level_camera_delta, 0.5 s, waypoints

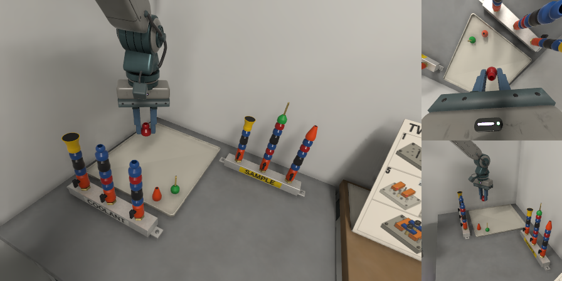R -119 336 471, 1 100 1, -97 1 -26, 24. Base. Camera 1335, 8 60 80, 99 -14 0

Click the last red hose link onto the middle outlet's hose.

R449444405499500500476 B500500500
